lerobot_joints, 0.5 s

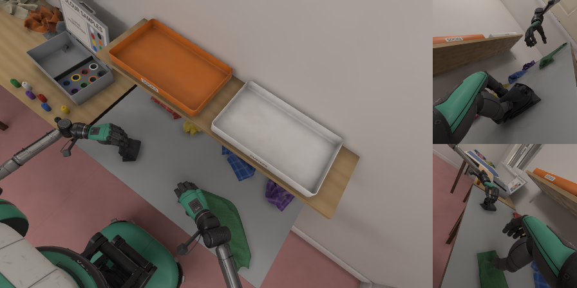R joints 72 68 -81 123 100 -29 -32, 430 -75 123, 12 32 -94, 32 88 34, 60, tips 15 9 124, 21 84 125, 4 85 125, -13 85 122, -28 86 110. L joints 1 49 -3 85 140 -61 -101, 470 282 41, 38 -64 -67, -35 58 -74, 4, tips 18 -35 124, 22 -55 127, 7 -54 127, -13 -49 123, -27 -49 109. Torso joints 223. Base. Camera 322 -179 978, 38 15 -91, 58 -81 11
{"right_j1.pos": 71.9, "right_j2.pos": 68.3, "right_j3.pos": -80.6, "right_j4.pos": 122.6, "right_j5.pos": 99.9, "right_j6.pos": -28.9, "right_j7.pos": -32.3, "right_grip.pos": 62, "right_thumb_x.pos": 15.1, "right_thumb_y.pos": 9.5, "right_thumb_z.pos": 124.3, "right_index_x.pos": 20.9, "right_index_y.pos": 84.2, "right_index_z.pos": 125.3, "right_middle_x.pos": 4.1, "right_middle_y.pos": 84.6, "right_middle_z.pos": 125.5, "right_ring_x.pos": -12.5, "right_ring_y.pos": 85.1, "right_ring_z.pos": 122.0, "right_little_x.pos": -27.7, "right_little_y.pos": 86.4, "right_little_z.pos": 109.6, "left_j1.pos": 1.4, "left_j2.pos": 49.0, "left_j3.pos": -2.8, "left_j4.pos": 85.0, "left_j5.pos": 140.3, "left_j6.pos": -60.8, "left_j7.pos": -101.2, "left_grip.pos": 4, "left_thumb_x.pos": 17.6, "left_thumb_y.pos": -35.2, "left_thumb_z.pos": 124.3, "left_index_x.pos": 21.5, "left_index_y.pos": -55.3, "left_index_z.pos": 127.0, "left_middle_x.pos": 7.2, "left_middle_y.pos": -53.8, "left_middle_z.pos": 126.8, "left_ring_x.pos": -13.4, "left_ring_y.pos": -49.4, "left_ring_z.pos": 123.0, "left_little_x.pos": -27.5, "left_little_y.pos": -49.4, "left_little_z.pos": 109.4, "t1.pos": 223.3, "forward.pos": 0.0, "left.pos": 0.0, "turn_left.pos": 0.0}

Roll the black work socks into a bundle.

{"right_j1.pos": 71.9, "right_j2.pos": 68.3, "right_j3.pos": -80.6, "right_j4.pos": 122.6, "right_j5.pos": 99.8, "right_j6.pos": -28.9, "right_j7.pos": -32.2, "right_grip.pos": 63, "right_thumb_x.pos": 15.2, "right_thumb_y.pos": 9.3, "right_thumb_z.pos": 124.3, "right_index_x.pos": 20.9, "right_index_y.pos": 84.4, "right_index_z.pos": 125.3, "right_middle_x.pos": 4.2, "right_middle_y.pos": 84.7, "right_middle_z.pos": 125.5, "right_ring_x.pos": -12.5, "right_ring_y.pos": 85.3, "right_ring_z.pos": 122.1, "right_little_x.pos": -27.4, "right_little_y.pos": 86.1, "right_little_z.pos": 109.5, "left_j1.pos": 0.1, "left_j2.pos": 49.0, "left_j3.pos": -1.9, "left_j4.pos": 85.7, "left_j5.pos": 140.3, "left_j6.pos": -59.8, "left_j7.pos": -101.4, "left_grip.pos": 0, "left_thumb_x.pos": 21.7, "left_thumb_y.pos": -78.6, "left_thumb_z.pos": 99.7, "left_index_x.pos": 18.4, "left_index_y.pos": -25.0, "left_index_z.pos": 111.9, "left_middle_x.pos": 5.2, "left_middle_y.pos": -38.6, "left_middle_z.pos": 118.4, "left_ring_x.pos": -13.0, "left_ring_y.pos": -47.0, "left_ring_z.pos": 121.7, "left_little_x.pos": -27.4, "left_little_y.pos": -49.8, "left_little_z.pos": 109.4, "t1.pos": 223.3, "forward.pos": 0.0, "left.pos": -0.1, "turn_left.pos": 0.0}
